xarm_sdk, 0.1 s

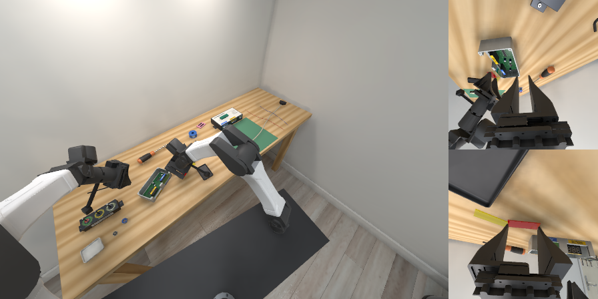R 501 -56 15, 45 33 -83, -65 76 -4, 59. L 500 179 116, 39 -43 -81, 76 65 2, 20. Camera 22 -38 703, 57 -32 -76, -49 -87 0
right.set_servo_cartesian([500.6, -55.6, 15.0, -177.0, 33.6, -138.1])
right.set_gripper_position(668)
left.set_servo_cartesian([500.5, 179.5, 116.5, 178.4, 35.5, 130.0])
left.set_gripper_position(230)

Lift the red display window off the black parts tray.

right.set_servo_cartesian([490.6, -60.0, 18.3, -177.8, 31.9, -130.7])
right.set_gripper_position(627)
left.set_servo_cartesian([500.2, 179.5, 116.5, 178.4, 35.5, 130.0])
